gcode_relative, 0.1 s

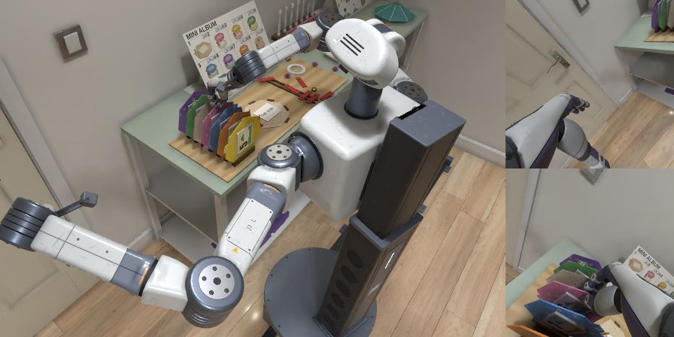R 495 133 181, 10 3 -99, 96 25 10, 0, tips 15 43 123, 23 53 125, 6 53 125, -10 40 59, -21 40 53. L 229 703 223, 0 0 -100, -100 0 0, 96, tips 15 12 123, 21 -106 124, 4 -106 125, -13 -107 122, -28 -104 102. Base. Camera -374 631 925, 55 -41 -72, -58 -81 1

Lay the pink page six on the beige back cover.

T1 G91 G1 X1.3 Y-4.2 Z10.7
